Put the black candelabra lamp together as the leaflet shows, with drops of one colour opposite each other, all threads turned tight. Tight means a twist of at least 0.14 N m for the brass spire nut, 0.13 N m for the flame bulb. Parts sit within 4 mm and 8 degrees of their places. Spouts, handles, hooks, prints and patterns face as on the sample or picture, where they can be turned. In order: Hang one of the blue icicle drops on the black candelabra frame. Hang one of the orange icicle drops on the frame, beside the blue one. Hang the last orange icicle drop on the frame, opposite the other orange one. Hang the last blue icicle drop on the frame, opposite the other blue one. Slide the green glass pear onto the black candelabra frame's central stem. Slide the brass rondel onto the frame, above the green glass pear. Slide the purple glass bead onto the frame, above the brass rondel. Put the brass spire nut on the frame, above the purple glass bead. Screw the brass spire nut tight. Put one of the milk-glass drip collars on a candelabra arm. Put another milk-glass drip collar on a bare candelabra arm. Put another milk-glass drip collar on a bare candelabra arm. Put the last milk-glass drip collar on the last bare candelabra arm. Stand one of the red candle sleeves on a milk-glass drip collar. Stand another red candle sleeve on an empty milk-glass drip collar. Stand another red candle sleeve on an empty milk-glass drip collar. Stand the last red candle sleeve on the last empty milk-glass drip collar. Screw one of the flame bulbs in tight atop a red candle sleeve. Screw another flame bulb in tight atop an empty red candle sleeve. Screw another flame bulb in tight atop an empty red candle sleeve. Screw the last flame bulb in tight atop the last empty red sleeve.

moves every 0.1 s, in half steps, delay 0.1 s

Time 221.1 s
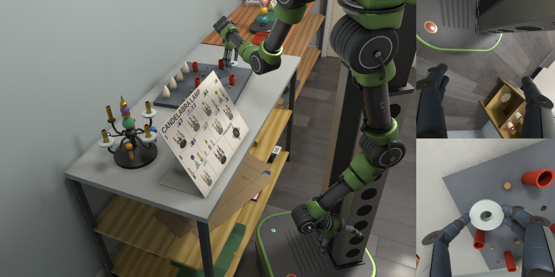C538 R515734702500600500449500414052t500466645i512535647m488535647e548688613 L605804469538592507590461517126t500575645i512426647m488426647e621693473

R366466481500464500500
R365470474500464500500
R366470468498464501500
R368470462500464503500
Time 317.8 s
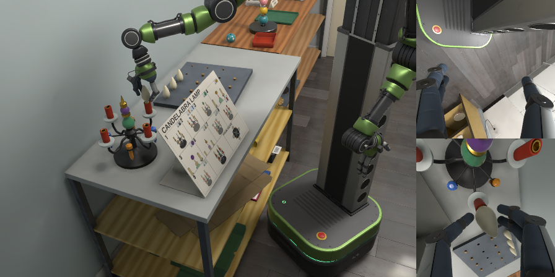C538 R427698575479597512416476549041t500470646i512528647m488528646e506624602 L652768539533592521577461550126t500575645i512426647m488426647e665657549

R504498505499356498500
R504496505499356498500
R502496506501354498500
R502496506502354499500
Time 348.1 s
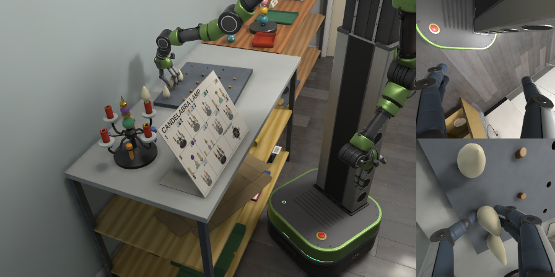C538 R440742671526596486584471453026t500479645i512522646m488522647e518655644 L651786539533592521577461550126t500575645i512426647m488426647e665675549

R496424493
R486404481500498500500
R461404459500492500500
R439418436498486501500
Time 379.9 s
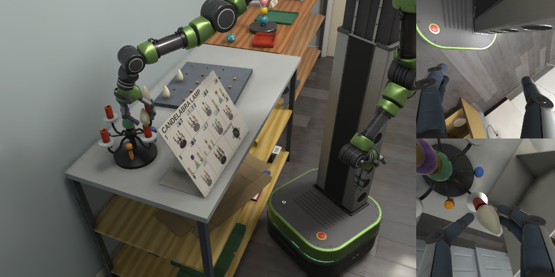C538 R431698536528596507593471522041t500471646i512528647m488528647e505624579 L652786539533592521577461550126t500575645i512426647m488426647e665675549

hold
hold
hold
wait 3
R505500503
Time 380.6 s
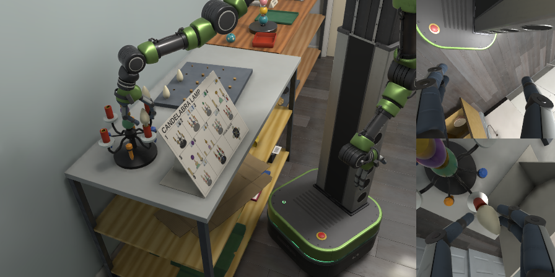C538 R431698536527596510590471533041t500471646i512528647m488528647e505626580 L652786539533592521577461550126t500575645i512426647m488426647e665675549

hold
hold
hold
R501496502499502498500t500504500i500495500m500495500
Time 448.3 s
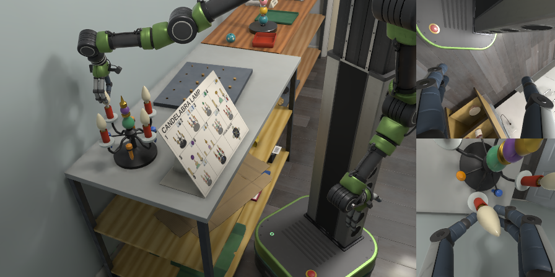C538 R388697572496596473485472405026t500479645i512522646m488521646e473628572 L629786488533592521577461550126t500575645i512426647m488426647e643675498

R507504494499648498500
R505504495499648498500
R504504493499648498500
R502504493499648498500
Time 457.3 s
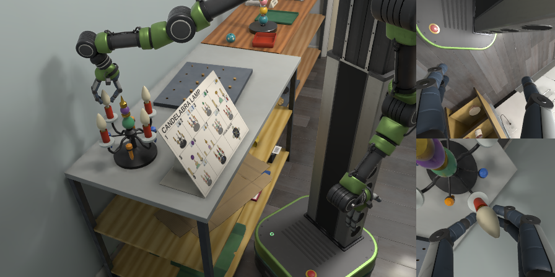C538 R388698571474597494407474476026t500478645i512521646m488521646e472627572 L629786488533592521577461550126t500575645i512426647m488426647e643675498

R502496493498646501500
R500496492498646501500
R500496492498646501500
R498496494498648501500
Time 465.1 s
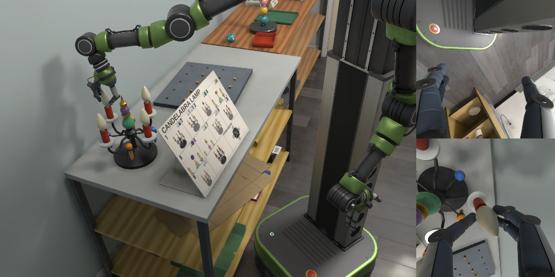C538 R388698571477596513414473543027t500477645i512521646m488520646e472626572 L629786488533592521577461550126t500575645i512426647m488426647e643675498

R500496494496554501500
R500496494498550501500
R500496494498548501500
R500496494500548500500
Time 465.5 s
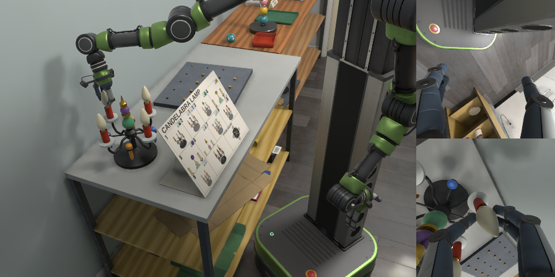C538 R388698571483597520437474573027t500477645i512521646m488520646e472628573 L629786488533592521577461550126t500575645i512426647m488426647e643675498

R501496496500548500500
R499496496501548502500
R499496496499548502500
R499496496499548502500
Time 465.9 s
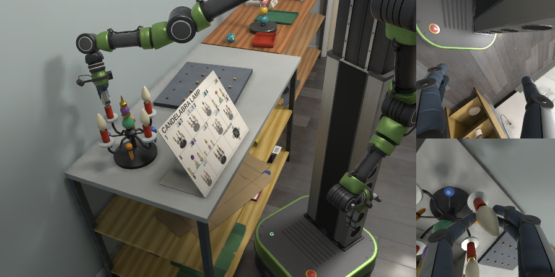C538 R388698571491597524463474589027t500477645i512521646m488520646e473628573 L629786488533592521577461550126t500575645i512426647m488426647e643675498

R499496496499552502500
R497496497500578500500
R495496497500604500500
R495496497498602501500
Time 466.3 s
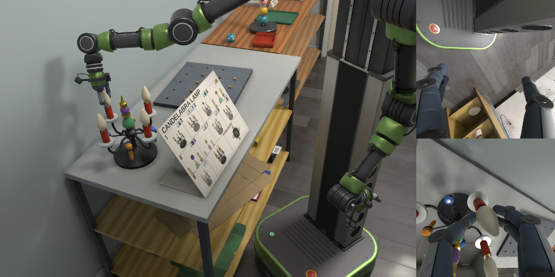C538 R388699571499597526493474596027t500477644i512521646m488520646e474630573 L629786488533592521577461550126t500575645i512426647m488426647e643675498

R497496497499582502500
R498496499499562502500
R498496499501552502500
R498496499501548502500
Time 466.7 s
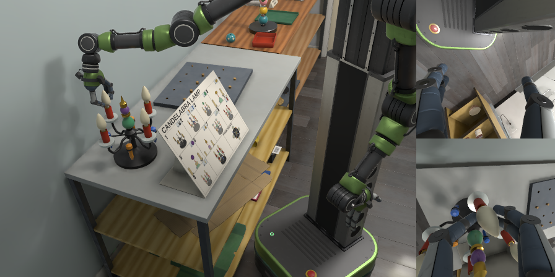C538 R388699570512597523542474587027t500477644i512521646m488521646e475632573 L629786488533592521577461550126t500575645i512426647m488426647e643675498

R498496499501552502500
R498496501501580502500
R497496503501606502500
R497496503501606502500
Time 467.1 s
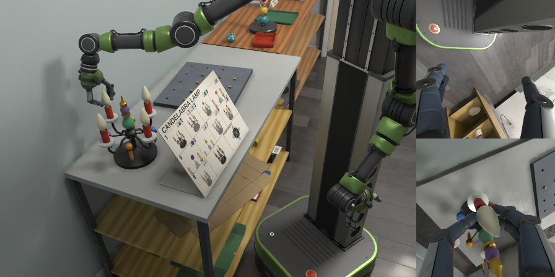C538 R387699570519597518568474569027t500478644i512522646m488521646e475633573 L629786488533592521577461550126t500575645i512426647m488426647e643675498

R499496502501588502500
R498496501501554502500
R500496500501528502500
hold
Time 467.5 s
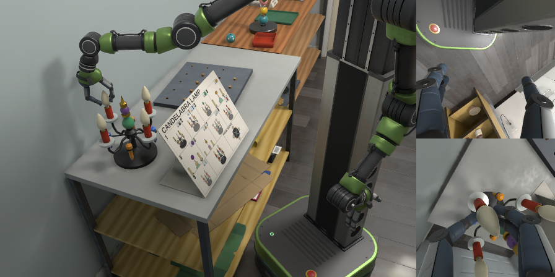C538 R387699571525597506593474526027t500478644i512522647m488521646e476634572 L629786488533592521577461550126t500575645i512426647m488426647e643675498

hold
hold
hold
R502498499500500500500
hold
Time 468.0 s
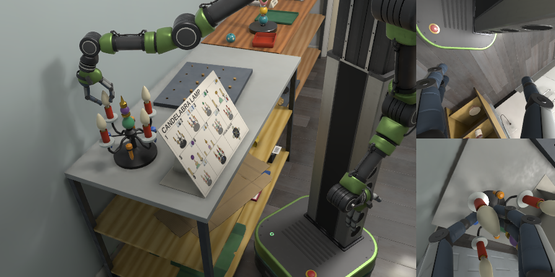C538 R387699571525597505594474521027t500478644i512522647m488521646e476634572 L629786488533592521577461550126t500575645i512426647m488426647e643675498

hold
hold
R502496499500496500500t500508498i500493498m500493498
R502496499501490502500t500501500i500499500m500499500
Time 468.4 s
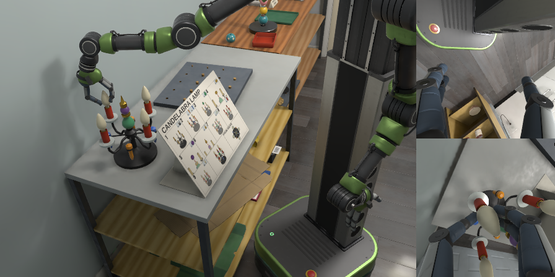C538 R387699571526597505594474521027t500478644i512522647m488521646e476634572 L629786488533592521577461550126t500575645i512426647m488426647e643675498

R501496498501472502500t500499500i500501500m500501500
R503496497501446502500t500497500i500502500m500502500
R505496496500412500500t500496500i500503500m500503500
R505498496500384500500t500496500i500503500m500504500
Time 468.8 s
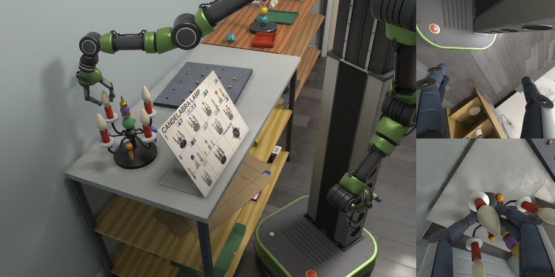C538 R387699570524597510589474538032t500476645i512525647m488524647e476634572 L629786488533592521577461550126t500575645i512426647m488426647e643675498

R507498496500364500500t500498500i500503500m500504500
R509498495500356500500t500498501
R509496495498354501500
R510496497498354501500t500498501
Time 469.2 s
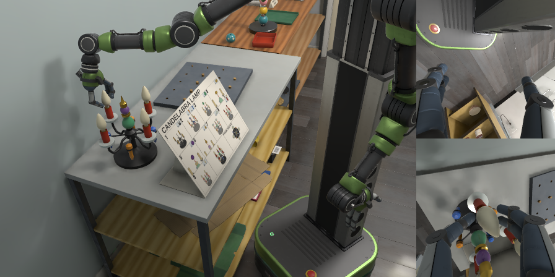C538 R387699571510596525538473589039t500472645i512528647m488528647e475633573 L629786488533592521577461550126t500575645i512426647m488426647e643675498

R508496498498354501500
R510498499498354501500t500499500
R508498500500354500500
R509498502499356498500
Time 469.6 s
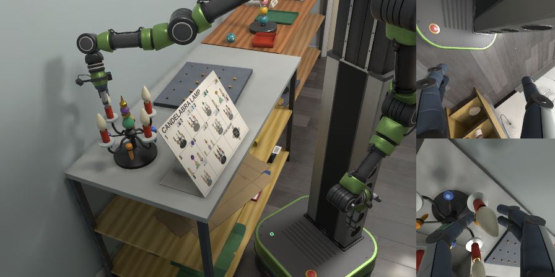C538 R388699571488596524459474587040t500471646i512528647m488528647e473630573 L629786488533592521577461550126t500575645i512426647m488426647e643675498

R509496502499356498500
R509496504499354498500
R507496504500354500500
R507496504500354500500
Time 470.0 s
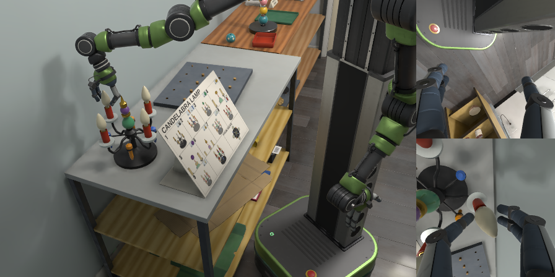C538 R388699571475596508408473529041t500471646i512528647m488528647e472626572 L629786488533592521577461550126t500575645i512426647m488426647e643675498

R505498505499354498500
R503496503501354498500
R503496503502354499500
R503496503502354499500
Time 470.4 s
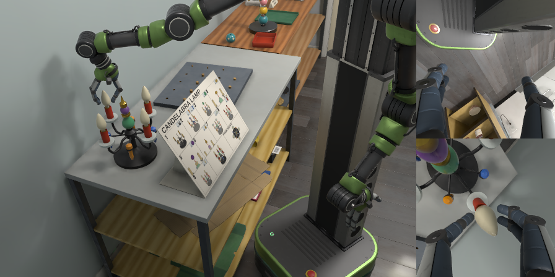C538 R388699571477596486417473451041t500471646i512528647m488528647e471625572 L629786488533592521577461550126t500575645i512426647m488426647e643675498

R501498504502354499500
R499496502502354499500
R499498502502354499500
R498498501501354502500
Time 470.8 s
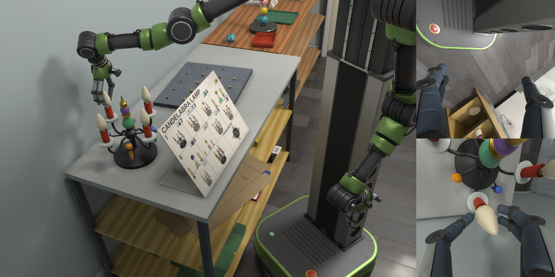C538 R387698572495596474481473405041t500471646i512528647m488528647e473628571 L629786488533592521577461550126t500575645i512426647m488426647e643675498

R498498499501354502500
R498496499501354502500
R499496496501354502500
R499498496501358502500
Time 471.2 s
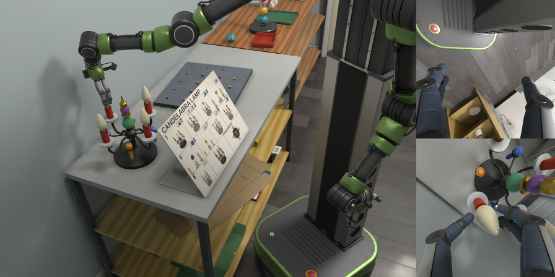C538 R387699571516596478558473423041t500471646i512528647m488528647e474632571 L629786488533592521577461550126t500575645i512426647m488426647e643675498

R499498498501380504500
R499498498501408504500
R500498500501444502500
hold
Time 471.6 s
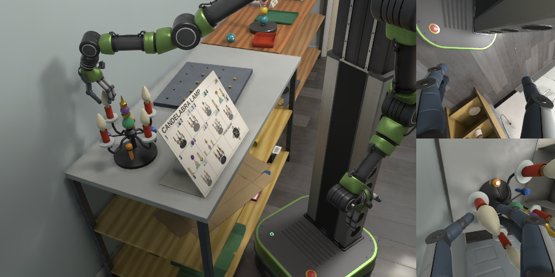C538 R387699571525597493593474475041t500471646i512528647m488528647e476634572 L629786488533592521577461550126t500575645i512426647m488426647e643675498

hold
hold
hold
R506496498t500505500i500495500m500496500
R506496498500504500500i500494500m500495500
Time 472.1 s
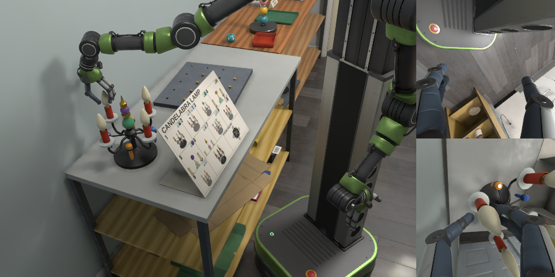C538 R387699571525597495595474482041t500471646i512528647m488528647e476634572 L629786488533592521577461550126t500575645i512426647m488426647e643675498

R506496500500520500500t500506500i500494500m500495500
R504496501500542500500t500506500i500494500m500495500
R505496503500574500500t500506500i500499500m500495500
R505498503500600500500t500502499i500498499m500499499
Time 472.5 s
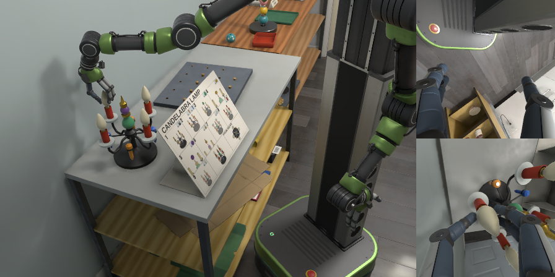C538 R387699571525597492593474473030t500476646i512523647m488523647e476634572 L629786488533592521577461550126t500575645i512426647m488426647e643675498

R507498504500618500500t500508497i500492497m500494498
R509498504502626499500t500515494i500487495m500489496
R509496502502628501500t500520493i500484495m500486496
R509496502502626499500t500519493
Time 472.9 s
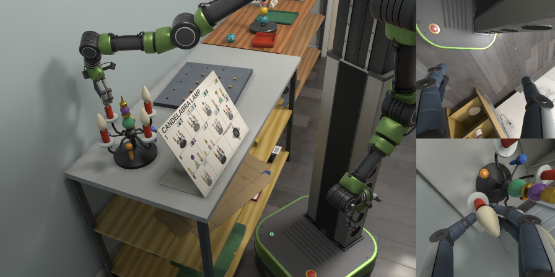C538 R387699572514596477552473419027t500477645i512522646m488521646e475633572 L629786488533592521577461550126t500575645i512426647m488426647e643675498

R509496502502608499500
R508496500500586500500
R506496500500566500500
R506496498500558500500
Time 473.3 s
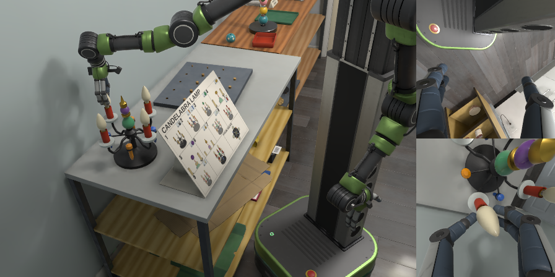C538 R388699572499597474498474403027t500478645i512521646m488521646e474631571 L629786488533592521577461550126t500575645i512426647m488426647e643675498

R506496498500554500500
R506496498500554500500
R508496498500554500500
R508496498500554500500
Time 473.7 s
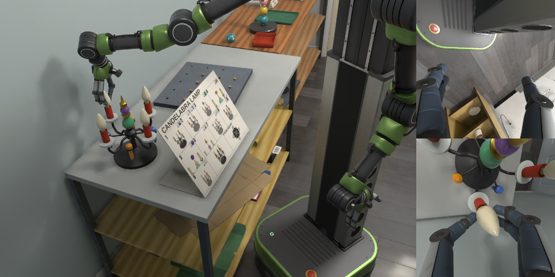C538 R388699572491597475467474409027t500478645i512521647m488521646e473630571 L629786488533592521577461550126t500575645i512426647m488426647e643675498

R508496498500554500500
R506496498500554500500
R506496498500554500500
R505496496500552500500
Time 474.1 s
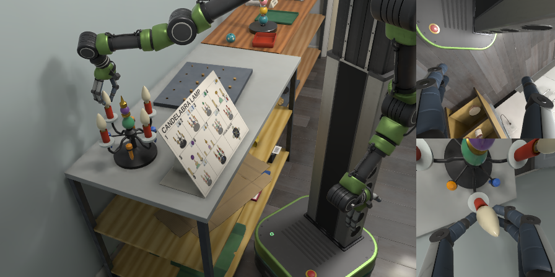C538 R388699572484597480441474424027t500478645i512521647m488521646e473629571 L629786488533592521577461550126t500575645i512426647m488426647e643675498

R506496498500536500500
hold
hold
hold
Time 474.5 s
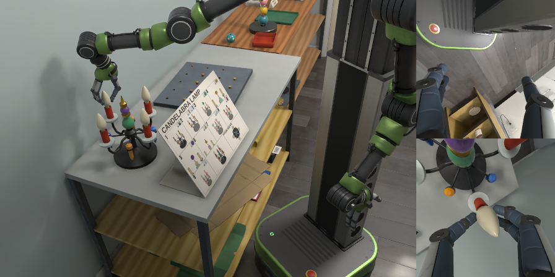C538 R388699572480597483427474437027t500478645i512521647m488521646e472628571 L629786488533592521577461550126t500575645i512426647m488426647e643675498

hold
R506496498500516500500
R505496496500530500500
R505496496500540500500
R505496496500542500500
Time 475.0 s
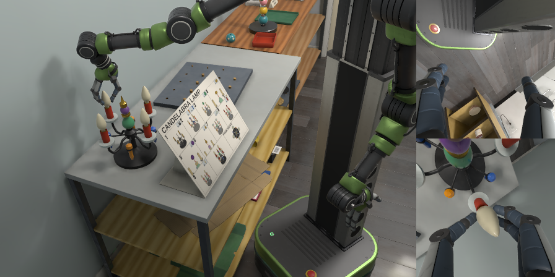C538 R388699572479597484424474440027t500478645i512521647m488521646e472628571 L629786488533592521577461550126t500575645i512426647m488426647e643675498

R505496496500544500500
R505496496500542500500
R505496496500530500500
hold
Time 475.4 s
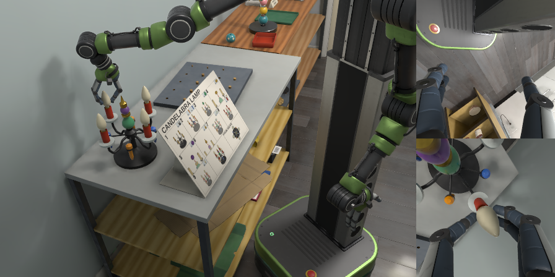C538 R388699571476597490412474460026t500478645i512521646m488521646e472627571 L629786488533592521577461550126t500575645i512426647m488426647e643675498

hold
hold
hold
R504496499498516501500
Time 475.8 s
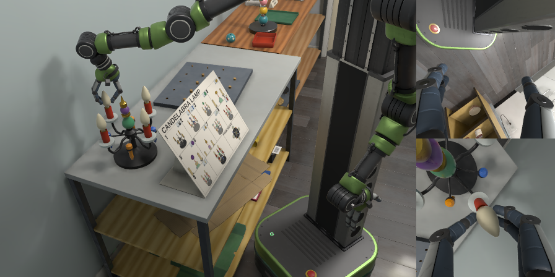C538 R389699571475597492409474469026t500478645i512521646m488521646e472627572 L629786488533592521577461550126t500575645i512426647m488426647e643675498

R505496496498530501500
R505496496500540500500
R505496496500544500500
R505496495500546500500
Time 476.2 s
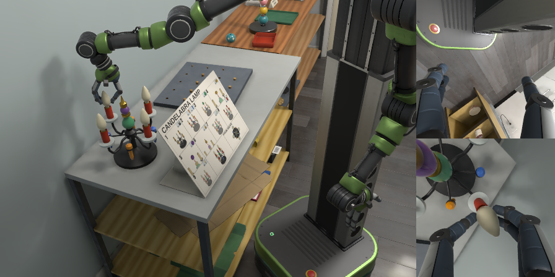C538 R389699571475597494406474478026t500478645i512521646m488521646e472627572 L629786488533592521577461550126t500575645i512426647m488426647e643675498

R503496497498544501500i500488496m500487495
R503496497498532501500
R504496499500500500500
hold
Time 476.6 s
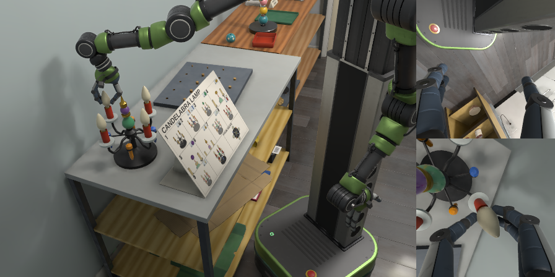C538 R389699571474597500403474499025t500478645i512519646m488522647e472627572 L629786488533592521577461550126t500575645i512426647m488426647e643675498

hold
hold
hold
Rt500517494i500490497
Rt500508497i500495498m500493498
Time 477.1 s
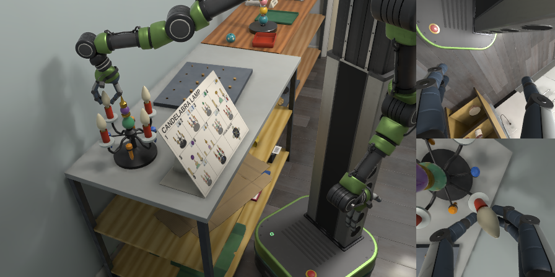C538 R389699571474597500403474496026t500478645i512520646m488522646e472626571 L629786488533592521577461550126t500575645i512426647m488426647e643675498

Rt500499500i500500501m500501500
Rt500498500i500501500m500502500
Rt500497500i500503500m500503500
R504498501t500497500i500504500m500503500
Rt500493500i500510500m500507500
Ri500510500m500505500
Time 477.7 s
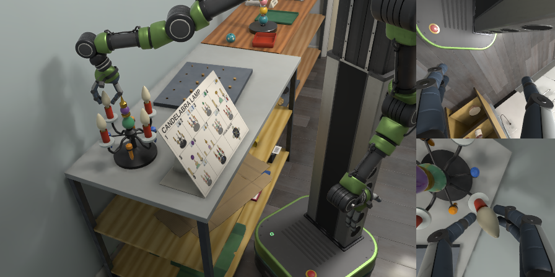C538 R389699571474597500403474497033t500474645i512523646m488526647e472626572 L629786488533592521577461550126t500575645i512426647m488426647e643675498

Ri500507500m500504500
Ri500503500
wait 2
R504498499500496500500
R504498501500482500500
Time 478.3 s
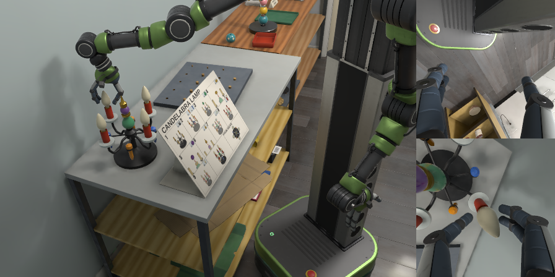C538 R389699571474597500403474497045t500469645i512531646m488531647e472627572 L629786488533592521577461550126t500575645i512426647m488426647e643675498

R503496503500460500500
R503488503501428502500
R502474506501396502500
R502464506500374500500
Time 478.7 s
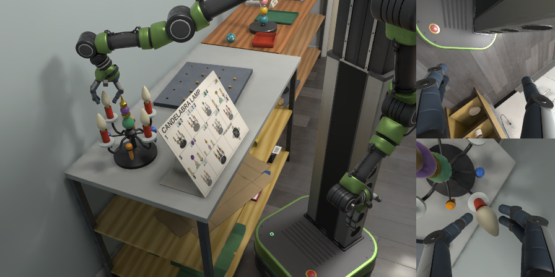C538 R388698571475596493408474472045t500469645i512531646m488531647e472627572 L629786488533592521577461550126t500575645i512426647m488426647e643675498

R502458506500362500500
R502456506502358499500
R501456504502356499500
R499456502502356499500
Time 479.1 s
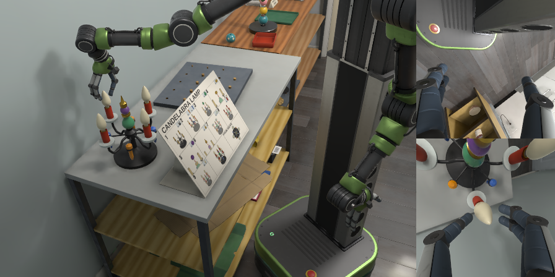C538 R388692572486596476454473415045t500469645i512531646m488531647e474631571 L629786488533592521577461550126t500575645i512426647m488426647e643675498

R499456502502356499500
R499456502502370499500
R501456502502396501500
R500464500502430501500
